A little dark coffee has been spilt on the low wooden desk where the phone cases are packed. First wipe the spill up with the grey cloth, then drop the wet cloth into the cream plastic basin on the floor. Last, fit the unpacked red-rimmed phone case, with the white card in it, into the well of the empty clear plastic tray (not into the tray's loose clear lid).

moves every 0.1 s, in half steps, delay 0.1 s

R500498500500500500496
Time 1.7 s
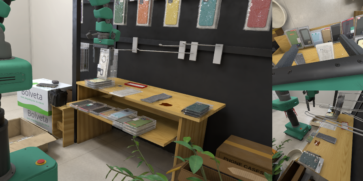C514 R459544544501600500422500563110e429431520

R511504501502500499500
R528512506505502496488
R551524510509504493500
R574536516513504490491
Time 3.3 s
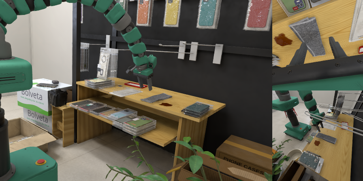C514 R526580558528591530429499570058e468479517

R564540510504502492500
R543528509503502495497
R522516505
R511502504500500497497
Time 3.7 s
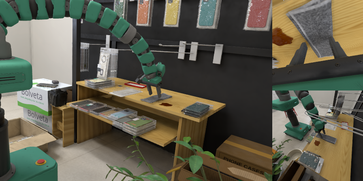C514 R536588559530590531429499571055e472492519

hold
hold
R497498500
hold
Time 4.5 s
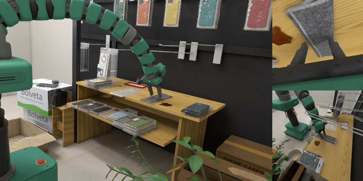C514 R536588560531590531429500571055e472492520

R499494498
hold
hold
R502496499
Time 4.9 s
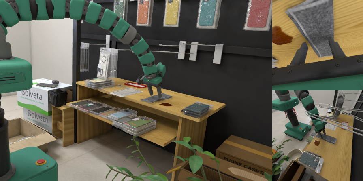C514 R536587559531590531429500571055e472492519

R504502505
R506510513
R504516518
R502516516
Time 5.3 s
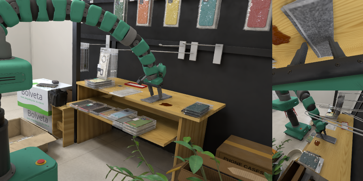C514 R537590562530590530429500571055e472496521

R504510512
R504504505
R500504500
hold
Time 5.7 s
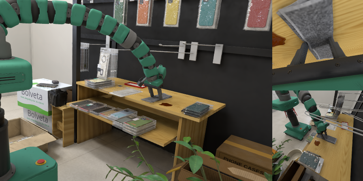C514 R538591563530590531429500570055e472498522

hold
R499504498500500500489
hold
R502502499499500498490
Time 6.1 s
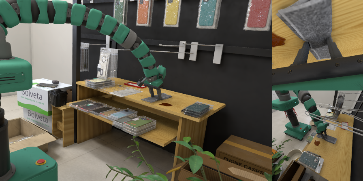C514 R538591563530590531429499570044e472498522

R503504495499500498490
R503504495500500500490
R502502496500502500490
R502504496499500498490
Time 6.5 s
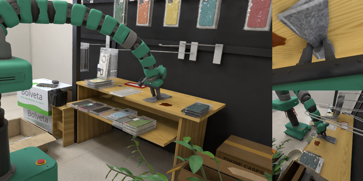C514 R538591563530590532429499571025e472498522

R502504496499500498490
R502504496498500501491
R502504496498500501492
hold
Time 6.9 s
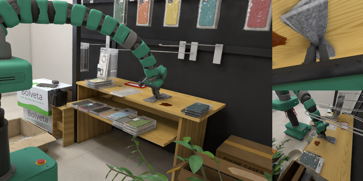C514 R539591563530590531429499571008e473499522

R501504494
hold
hold
hold
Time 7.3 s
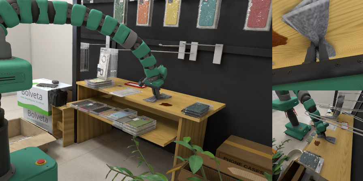C514 R539591562530590531429499571008e473499521

R504504486
R512504467
R519502449
R522502441
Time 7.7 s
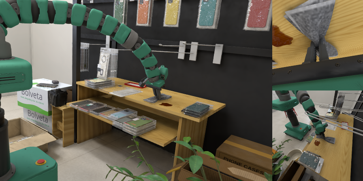C514 R541591557531590531429500571008e474498517

R528502442
R534502443
R536502446
R537502450
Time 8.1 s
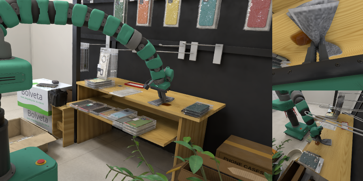C514 R548591545530590531429500571008e479500509

R541502452
R544502452
R544502455
R547502460
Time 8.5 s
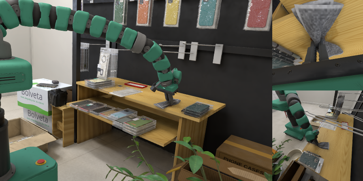C514 R557591535530590531429499571008e483508503

R533502484
R509504518
R487502541
R468502546
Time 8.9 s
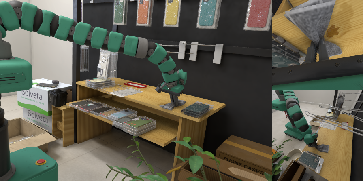C514 R560591537530590531429500571007e484514503

R455502546
R451504544
R450502540
R448502531
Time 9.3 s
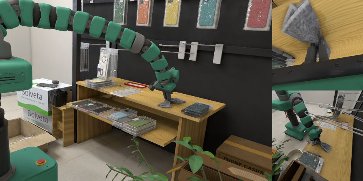C514 R551591546531590531430500571007e479503510

R455502508
R473502476
R500500454
R526500452
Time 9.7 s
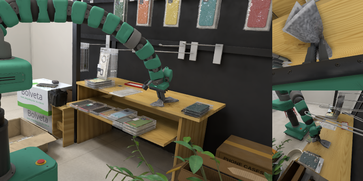C514 R545591544531590531429500571008e478497508

R540502453
R545500454
R545500454
R548500454
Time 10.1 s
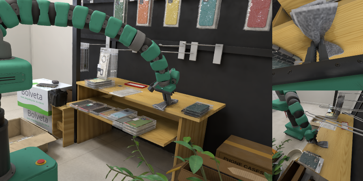C514 R554591534530590531429499571008e482503502

R537502479
R522504511
R499500537
R475502545
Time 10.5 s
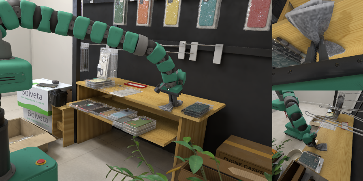C514 R559591534530590531429500571007e484510502

R459502548
R452502546
R454502544
R452502546
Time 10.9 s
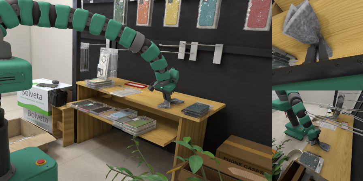C514 R550591544531590531429500571007e479501509

R454502544
R452502543
R457502539
R461502538
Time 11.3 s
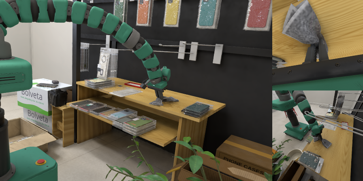C514 R541591554531590531429500571007e475496515

R471502525
hold
hold
R499500498
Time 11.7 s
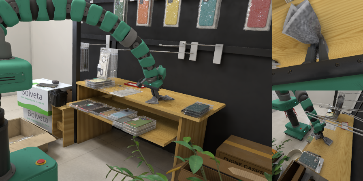C514 R537591557531590531429500571007e473495518

R493488485500500500500
R490474467
R488454446
R484440428
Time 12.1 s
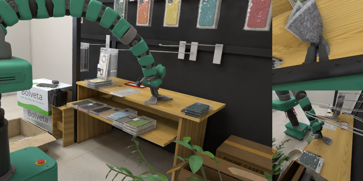C514 R535586550531590531429500571007e473487512

R486438414498504504500
R489444409497508505500
R490460398495514509500
R497468393493520511500
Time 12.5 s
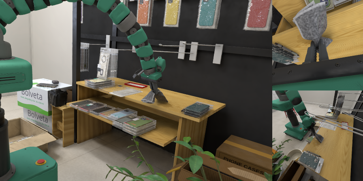C514 R532575531531591528434500575007e473472496

R500482388491526515500
R505488387491528515500
R505494387491530515500
R505498387491530515500
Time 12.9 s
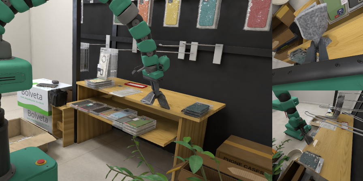C514 R532573507527595517451498587007e475467484

R503506388491530515500
R501516389491528515500
R501524392493528513500
R498532394494528512500
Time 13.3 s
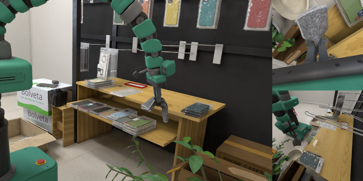C514 R532577483519598507470498596007e478469472

R495540397494526512500
R497544400494524512500
R498556417495520509500
R499564434497514505500
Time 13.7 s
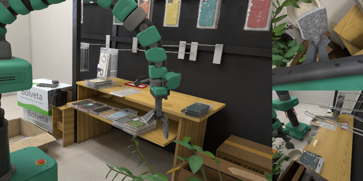C514 R531588463511599502488499599007e482478461

R498556458498508504500
R499540476
R501520492
hold
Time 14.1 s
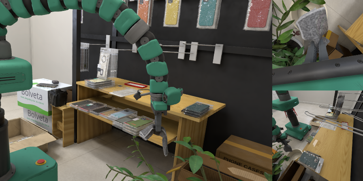C514 R531597457509600501491500600007e484487459

hold
hold
hold
hold
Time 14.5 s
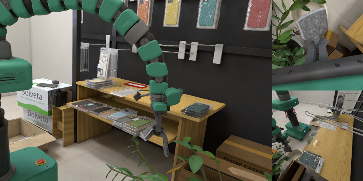C514 R531597457509600501491500600007e484487459

R500508497e502510496
R499522498e500524497
R499536498e499538498
R501546502e501548502
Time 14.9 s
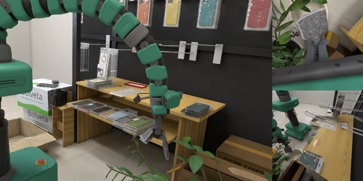C514 R531602457509600501491500600007e484492459

R500544500e500546500
R499540498e499542498
R499536498e499540498
R500540500e499542498
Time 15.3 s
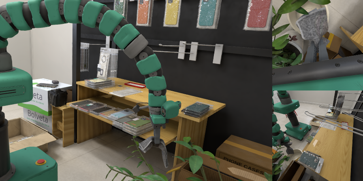C514 R531612457509600501491500600007e485502459

R500540500e501544502
R499536498e497540500
R500534500e497538500
R500532500e497536500
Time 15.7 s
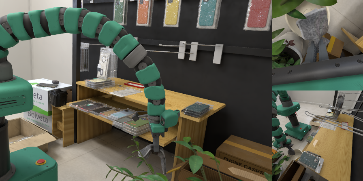C514 R531621457509600501491500600007e485511459

R500520500e499524498
hold
hold
hold
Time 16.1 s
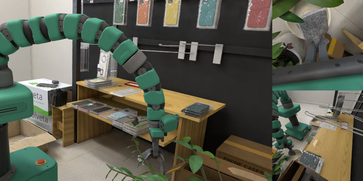C514 R531624457509600501491500600007e484514459

hold
hold
hold
R500498500500500500540
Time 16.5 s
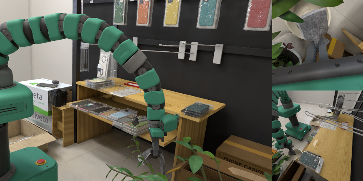C514 R531624457509600501491500600007e484514459

R500498500500500500540
R500498500500500500540
R500498500500500500537
hold
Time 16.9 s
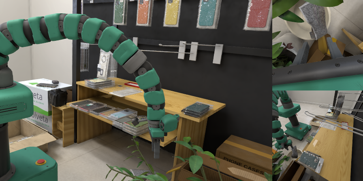C514 R531624457509600501491500600047e485514459

hold
hold
hold
hold
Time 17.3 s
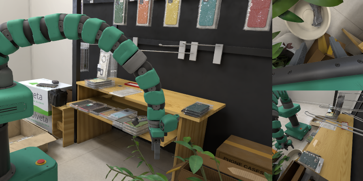C514 R531624457509600501491500600060e485514459

hold
R500476500500496497500
R500452503499490496500
R501424507498484494500
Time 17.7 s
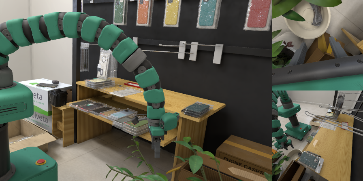C514 R532619457512599501488501599060e483509458

R497408510496480495500
R499394511498476494500
R497394515498474494497
R486402531498470494500
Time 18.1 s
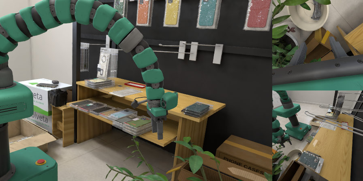C514 R531597460517598501471505596060e477490457

R475418553497466492500
R465440571497464492497
R455462584497466492493
R448474592497466492500
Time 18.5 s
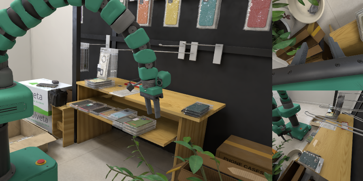C514 R524584475524597502448511585050e468476465

R447480593498464491496
R445482595498464491500
R448482595498466491496
R445482595497466492500
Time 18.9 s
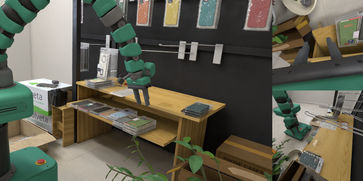C514 R513580495531595506429519568042e458469479

R448482595497464492496
R445484598497464492500
R447484598498464491496
R454484600498464491500
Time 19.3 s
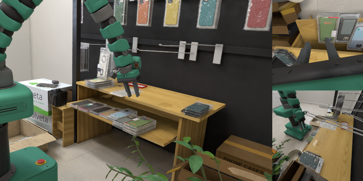C514 R502576516536593511416527546034e448465494

R460486601498464491497
R468490605498464491500
R475494607498462491497
R485498606497462490500
